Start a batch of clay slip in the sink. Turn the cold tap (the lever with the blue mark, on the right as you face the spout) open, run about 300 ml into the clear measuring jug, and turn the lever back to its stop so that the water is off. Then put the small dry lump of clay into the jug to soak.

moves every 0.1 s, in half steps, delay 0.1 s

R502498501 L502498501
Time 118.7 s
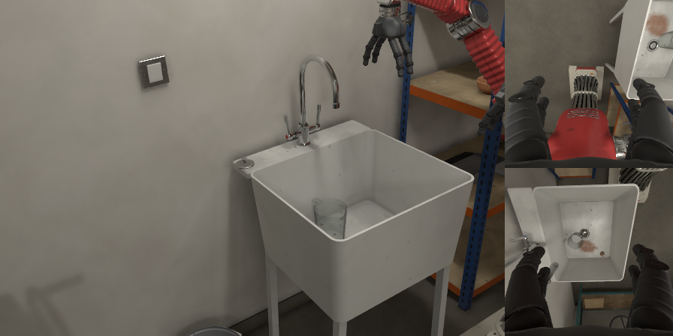C529 R591622613500600500550500414126t518426647i518574647m482574647r482426647e659601640 L643640515500600500450500587126t518574647i518426647m482426647r482574647e713604479

R503492502 L503492502e494502494
R505478503e503484502 L505478503e486504484
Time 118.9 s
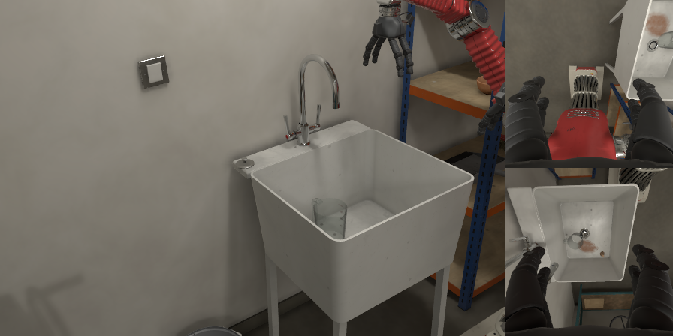C529 R591622613500600500550500413126t518426647i518574647m482574647r482426647e659601640 L643640515500600500450500587126t518574647i518426647m482426647r482574647e713605479

R506460502499500502500e505468503 L505460503499500502500e482496484
R506446502e503458499 L504446501e482488488
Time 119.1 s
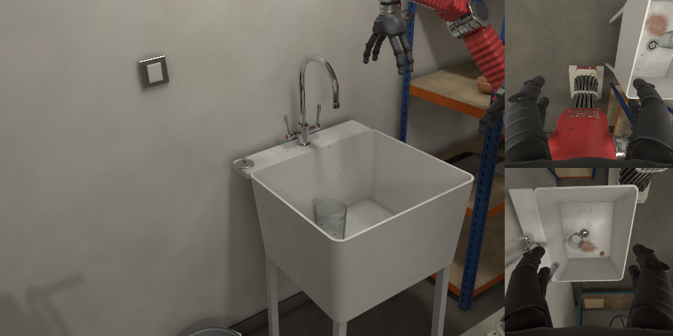C529 R592618613500600500550500414126t518426647i518574647m482574647r482426647e659598641 L643636516500600500450500587126t518574647i518426647m482426647r482574647e711604477

R505438503e500456493 L504438501e482482498
R502442501e497458491 L502442501e484480502
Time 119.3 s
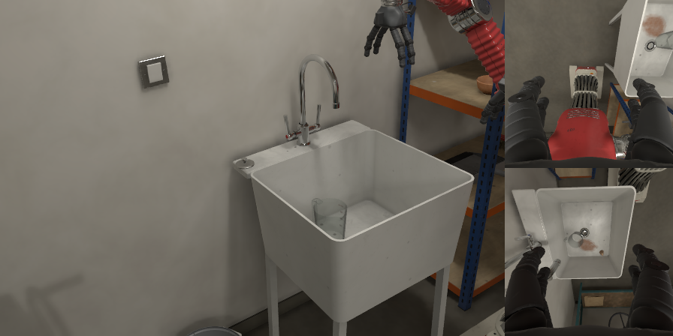C529 R592612614499600499550500413126t518426647i518574647m482574647r482426647e659593640 L644630516499600500450500586126t518574647i518426647m482426647r482574647e709602477

R500454500e498460496 L501456503e489478502
R500458500e498462499 L499458502e492476502
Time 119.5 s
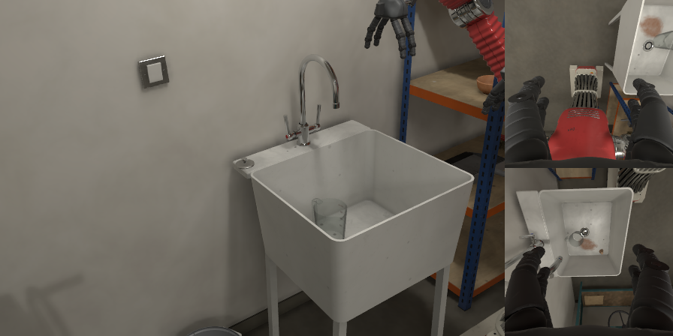C529 R592607613500600500550500413126t518426647i518574647m482574647r482426647e659589639 L644625516499600500450500586126t518574647i518426647m482426647r482574647e708600477

R502456501e500460500 L502456501e493474503
R500458500e498462499 L501458498e493476500
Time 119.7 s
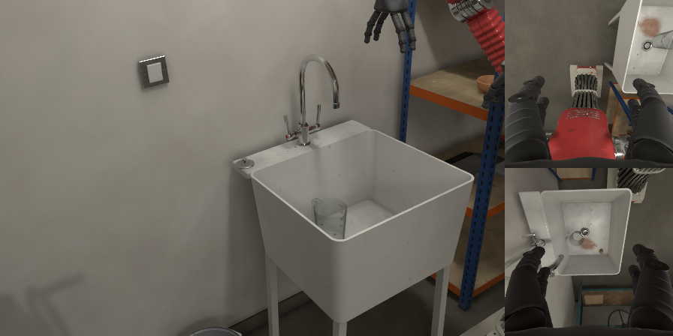C529 R592603613500600500550500414126t518426647i518574647m482574647r482426647e659585639 L644621516500600500450500587126t518574647i518426647m482426647r482574647e707597478

R498460499e497462501 L498462499e491478499
R498472499e498464506 L498472499e491482496
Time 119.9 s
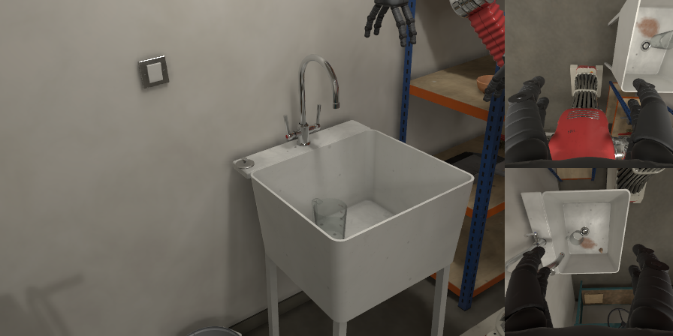C529 R592598613500600500550500413126t518426647i518574647m482574647r482426647e659581639 L643616515500600500450500587126t518574647i518426647m482426647r482574647e706595478

R497484501e498478506 L499484502501500498500e492492495
R500496500501500498500 L500496500e495502497
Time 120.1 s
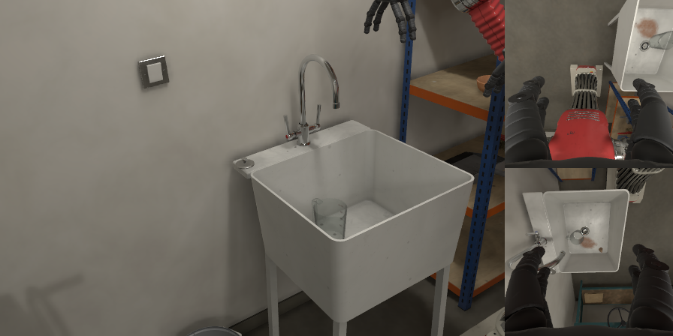C529 R591597613500600500550500414126t518426647i518574647m482574647r482426647e659578640 L643615515500600500450500587126t518574647i518426647m482426647r482574647e705594477

hold
R502496501500500500500
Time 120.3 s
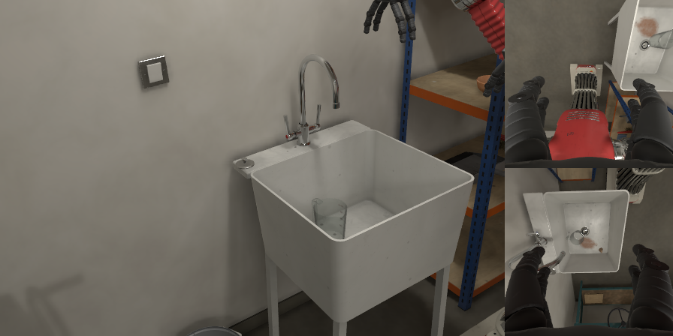C529 R591598613501600500550500413126t518426647i518574647m482574647r482426647e658578639 L643616515500600500450500586126t518574647i518426647m482426647r482574647e705594477

R503494502
L505494503
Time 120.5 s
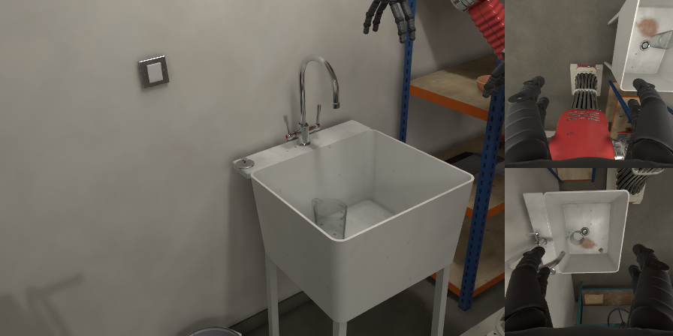C529 R591598613500600500550500413126t518426647i518574647m482574647r482426647e658578639 L643615515500600500450500587126t518574647i518426647m482426647r482574647e705594477

R502498501
R499504502499502497500
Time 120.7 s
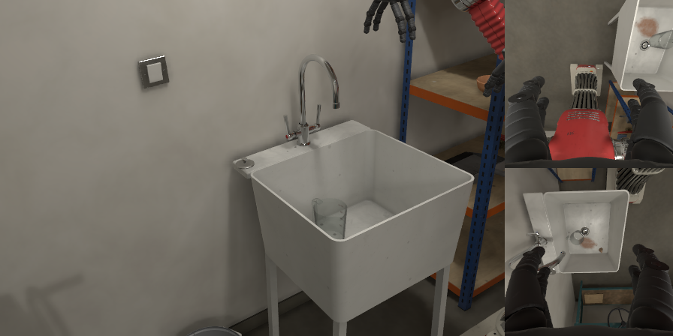C529 R591598613500600500550500414126t518426647i518574647m482574647r482426647e658578639 L643615515500600500450500587126t518574647i518426647m482426647r482574647e705594477

R497514508497502493500
R494526513495504490500e490506501
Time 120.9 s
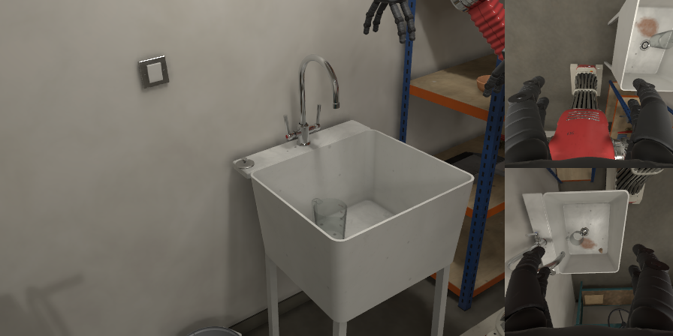C529 R591599613502600499549498413126t518426647i518574647m482574647r482426647e657579640 L643615515500600500450500587126t518574647i518426647m482426647r482574647e705594477

R491536518493506486500e488508500
R487542520492510483500e484512499
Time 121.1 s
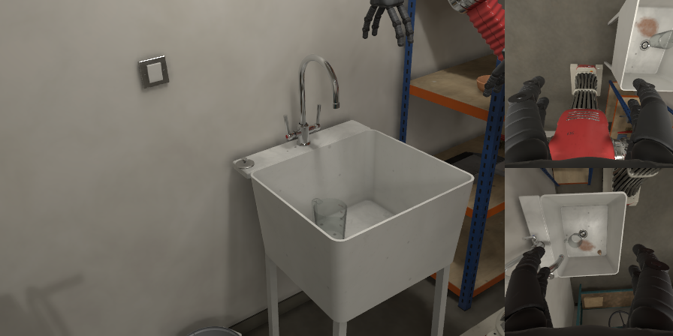C529 R590603615507600497547494412126t518426647i518574647m482574647r482426647e656579639 L643615515500600500450500587126t518574647i518426647m482426647r482574647e705594477

R485548526489512481500e482514502
R485554531487514480500e481516504
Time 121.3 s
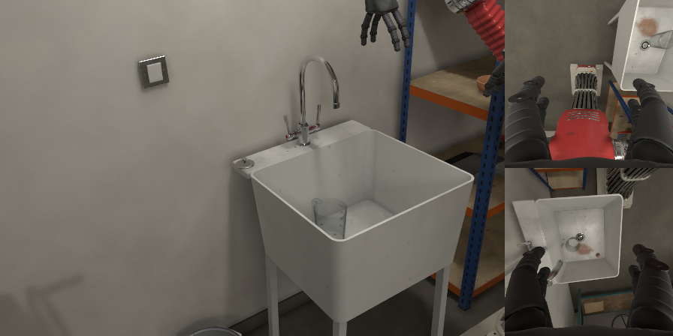C529 R588610618516598491542485410126t518426647i518574647m482574647r482426647e654581639 L643615515500600500450500587126t518574647i518426647m482426647r482574647e705594477

R487558535486516481500e478518507
R485560538486516481500e478522505
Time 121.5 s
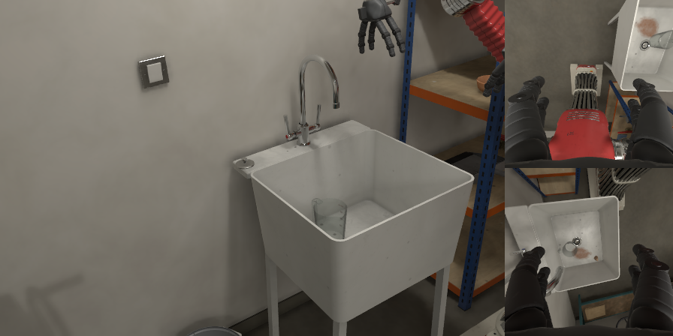C529 R587616621522596485535478409126t518426647i518574647m482574647r482426647e652583640 L643615515500600500450500587126t518574647i518426647m482426647r482574647e705594477

R486560541484520480500e476522504
R486556543485522483500e478522505
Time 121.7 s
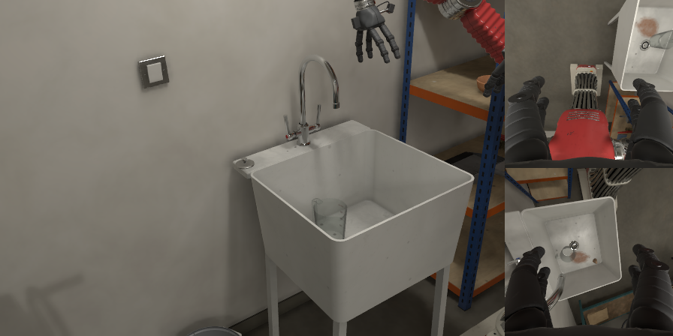C529 R585621624526594480529473408126t518426647i518574647m482574647r482426647e650585640 L643615515500600500450500587126t518574647i518426647m482426647r482574647e705594477

R487554546485522486500e480524506
R487548549488522490500e480522506
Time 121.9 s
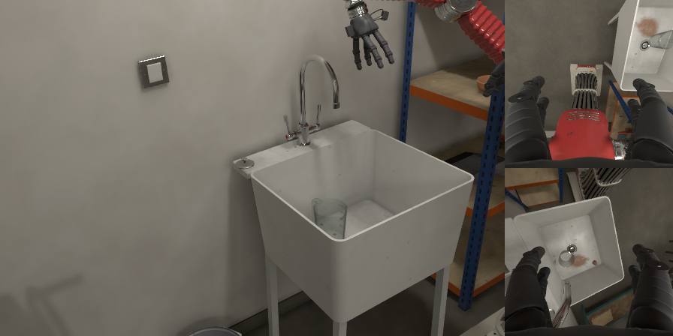C529 R583628630530591471518465408126t518426647i518574647m482574647r482426647e647588641 L643615515500600500450500587126t518574647i518426647m482426647r482574647e705594477

R487542549488522492500e484520506
R488538547490522493500e484522506
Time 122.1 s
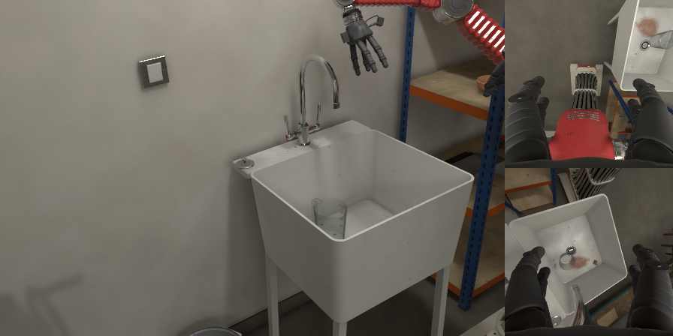C529 R582632633530589466511462408126t518426647i518574647m482574647r482426647e645590642 L643615515500600500450500587126t518574647i518426647m482426647r482574647e705594477

R489534546491522496500e487520506
R492528542494520498500e490514505
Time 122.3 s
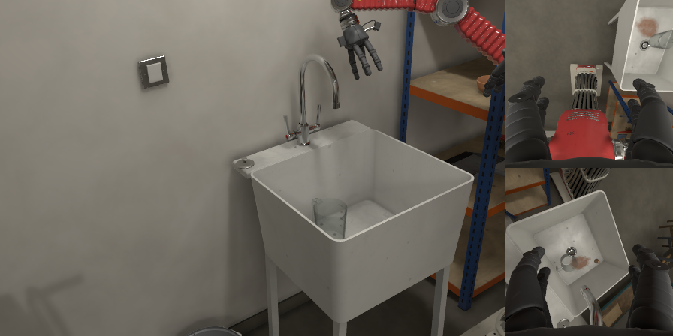C529 R581636638529587461503458409126t518426647i518574647m482574647r482426647e644592642 L643615515500600500450500587126t518574647i518426647m482426647r482574647e705594477

R493524541496518499500e491512503
R493518536497516501500e491512503
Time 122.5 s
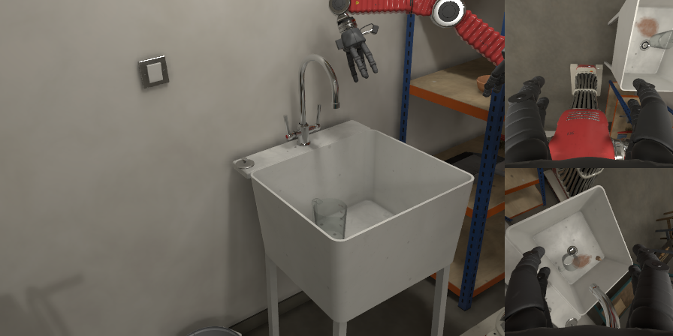C529 R580638642526587457497457410126t518426647i518574647m482574647r482426647e643594643 L643615515500600500450500587126t518574647i518426647m482426647r482574647e705594477

R495512530497512501500e493510503
R497508522499508502500e495508504
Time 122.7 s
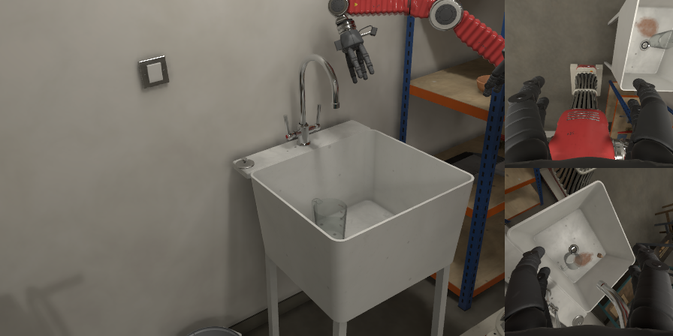C529 R579640645524586455493456411126t518426647i518574647m482574647r482426647e642595643 L643615515500600500450500587126t518574647i518426647m482426647r482574647e705594477

R497504515499506502500e499504502
hold
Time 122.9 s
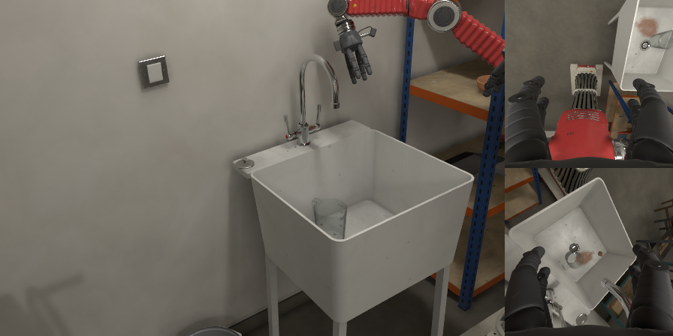C529 R579641647523586454491455411126t518426647i518574647m482574647r482426647e641596644 L643615515500600500450500587126t518574647i518426647m482426647r482574647e705594477

R501498503
hold
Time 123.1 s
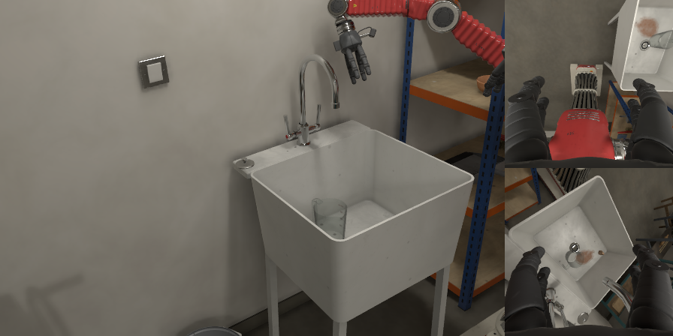C529 R578641647522586454491455411126t518426647i518574647m482574647r482426647e641595644 L643615515500600500450500587126t518574647i518426647m482426647r482574647e705594477

hold
hold
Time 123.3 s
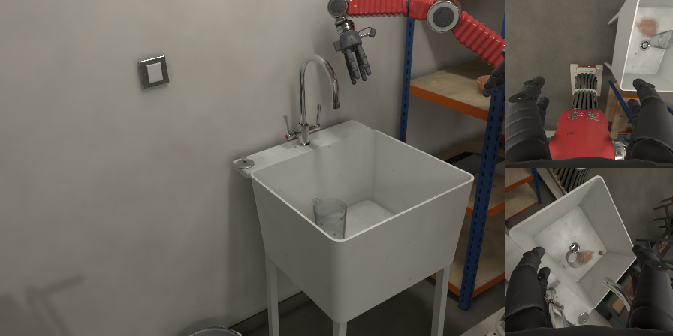C529 R578641647522586454491455411126t518426647i518574647m482574647r482426647e641595644 L643615515500600500450500587126t518574647i518426647m482426647r482574647e705594477

hold
R503496502
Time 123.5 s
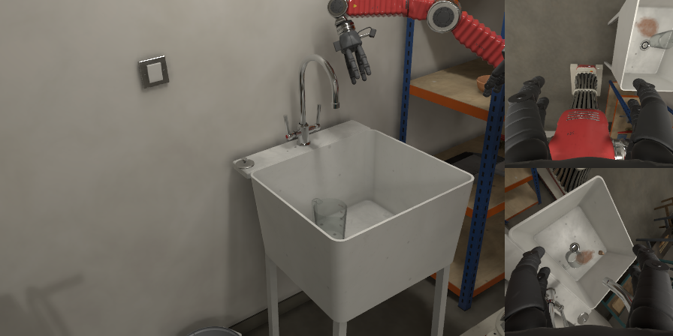C529 R578641647522586454491455411126t518426647i518574647m482574647r482426647e641595644 L643615515500600500450500587126t518574647i518426647m482426647r482574647e705594477

R503494502
R503494502
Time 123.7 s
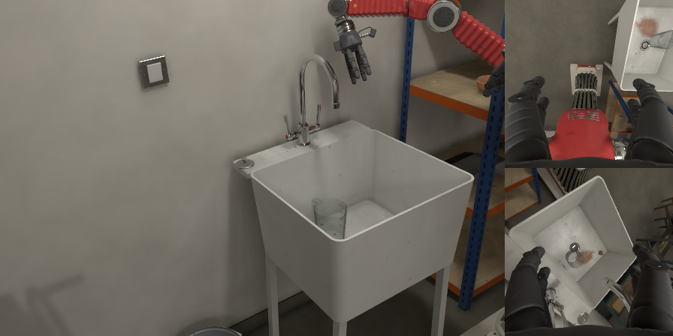C529 R579641647522586454491455411126t518426647i518574647m482574647r482426647e642595644 L643615515500600500450500587126t518574647i518426647m482426647r482574647e705594477

hold
hold
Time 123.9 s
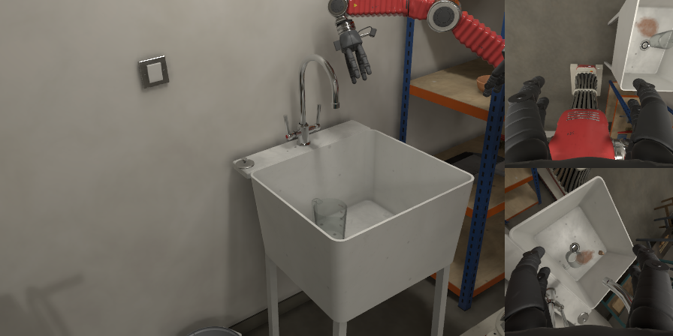C529 R579641647522586454491455411126t518426647i518574647m482574647r482426647e642595644 L643615515500600500450500587126t518574647i518426647m482426647r482574647e705594477

R498502506499508502500t500501500i500499500m500499500r500501500
R495506511499516504500t500505500i500495500m500495500r500505500
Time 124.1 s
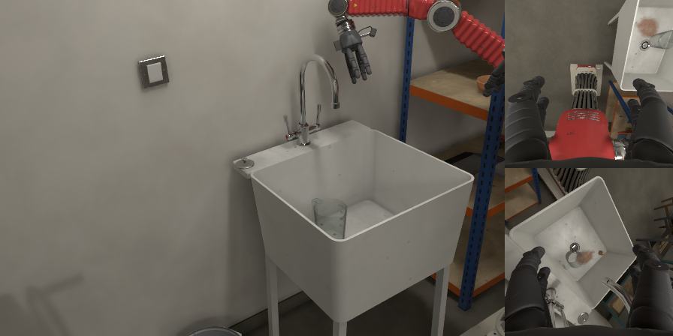C529 R578641647521586454489455411126t518426647i518573647m482573647r482427647e642595644 L643615515500600500450500587126t518574647i518426647m482426647r482574647e705594477

R492510519500524507500t500508500i500492500m500492500r500508500e525488528
R489514521499530509500t500510500i500490500m500490500r500510500e533486538
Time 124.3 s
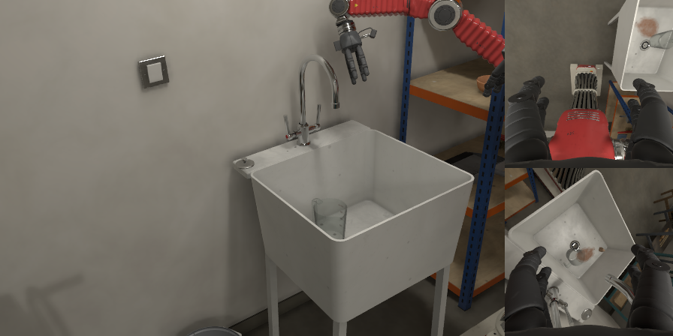C529 R577642649515586452483455413121t518431647i518568647m482568647r482432647e644594646 L643615515500600500450500587126t518574647i518426647m482426647r482574647e705594477

R486516525499534509500t500510500i500490500m500490500r500510500e536486540
R485516526499536509500t500508500i500490500m500490500r500510500e537486538
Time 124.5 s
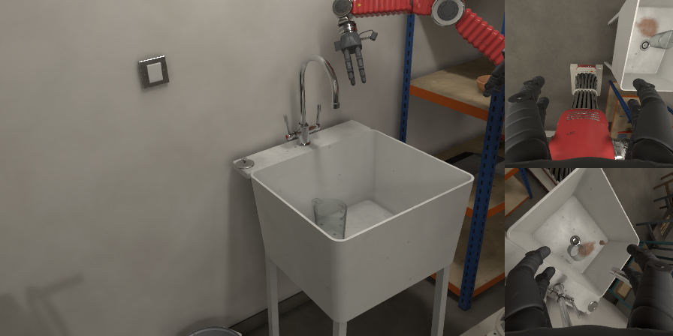C529 R575645651507586450474453415108t518438647i518562647m482562647r482438647e648592651 L643615515500600500450500587126t518574647i518426647m482426647r482574647e705594477

R485516523498536511500t500506500i500490500m500490500r500510500e540488538
R485518523500534512500t500505500i500489500m500489500r500511500e541488536
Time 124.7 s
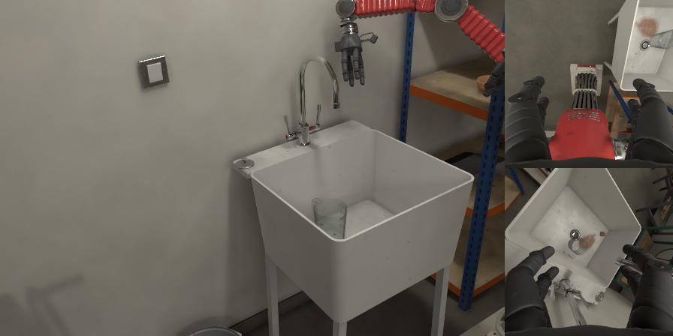C529 R573646654498586449465452420097t518443647i518556647m482556647r482444647e651591655 L643615515500600500450500587126t518574647i518426647m482426647r482574647e705594477

R485518523500536512500t500506500i500489500m500489500r500511500e541490536
R486516525501536510500t500507500i500489500m500489500r500511500e539492535
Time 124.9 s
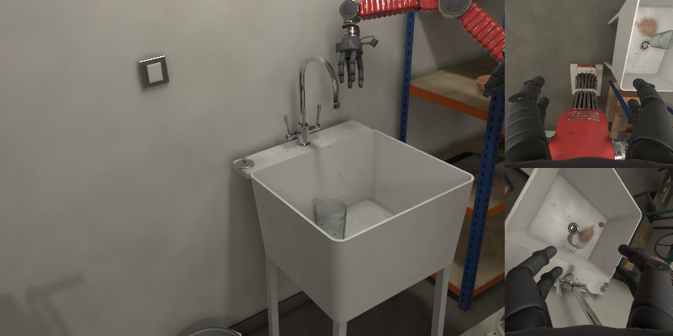C529 R571649657485586450455450426084t518447647i518547647m482547647r482453647e656590658 L643615515500600500450500587126t518574647i518426647m482426647r482574647e705594477

R486518525499536509500t500508500i500489500m500489500r500511500e537494531
R485518523498534511500t500508500i500489500m500489500r500511500e532492521
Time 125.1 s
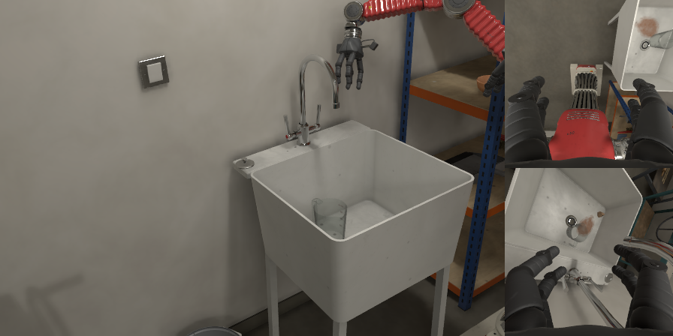C529 R569651659476585452447448433072t518452647i518541647m482541647r482459647e659590662 L643615515500600500450500587126t518574647i518426647m482426647r482574647e705594477

R486518522500534512500t500508500i500489500m500489500r500511500e527488510
R484516521501534510500t500508500i500489500m500489500r500511500e524486504
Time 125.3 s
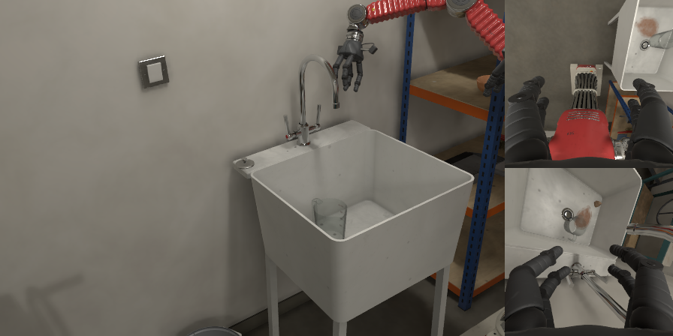C529 R567653661469584455443446438064t518456647i518536647m482536647r482464647e662589663 L643615515500600500450500587126t518574647i518426647m482426647r482574647e705594477

R484516521499536509500t500508500i500488500m500488500r500512500
R485518523499536509500t500509500i500488500m500488500r500512500
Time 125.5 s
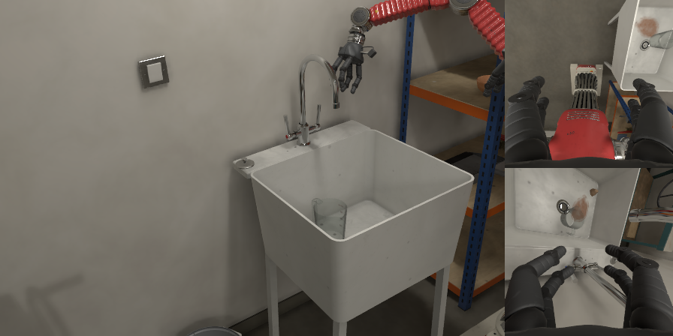C529 R565656664459582460436443448049t518463647i518527647m482527647r482473647e664587663 L643615515500600500450500587126t518574647i518426647m482426647r482574647e705594477

R485518523499536509500t500510500i500488500m500488500r500512500
R486516522500536512500t500511500i500494500m500494500r500506500
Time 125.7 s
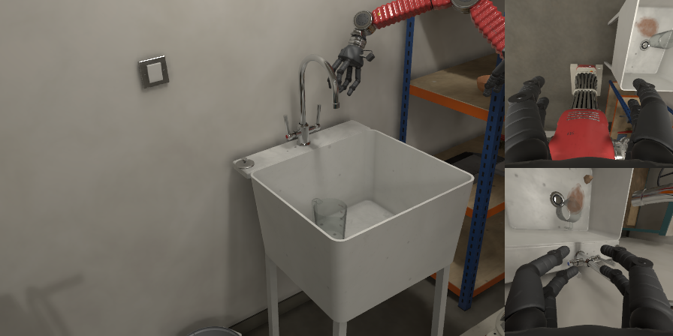C529 R563657666454581464433442454039t518467647i518522647m482522647r482478647e666586663 L643615515500600500450500587126t518574647i518426647m482426647r482574647e705594477

R486518522500536512500t500511499i500494499m500494499r500506499
R486518522499534509500t500511499i500496499m500495499r500504499
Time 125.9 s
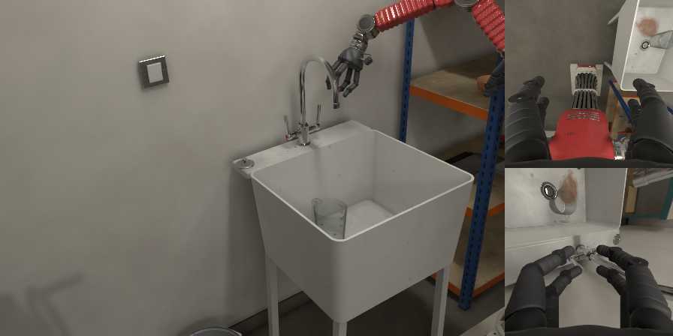C529 R561659668446579470430438464028t518475647i518519647m482519647r482481647e667585663 L643615515500600500450500587126t518574647i518426647m482426647r482574647e705594477

R483518522499534509500t500505500i500498500m500498500r500502500
R481518521501536510500t500505499i500490497m500490497r500510497
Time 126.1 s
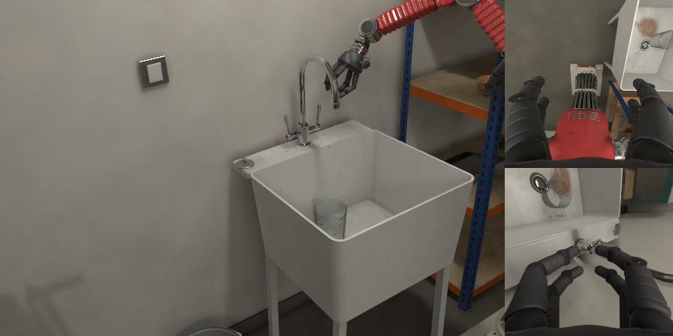C529 R559661671441577477428436473020t518480646i518516646m482516646r482484646e667585662 L643615515500600500450500587126t518574647i518426647m482426647r482574647e705594477

R484518521500536512500t500501500i500499500m500499500r500501500
R486518522498536511500t500504500
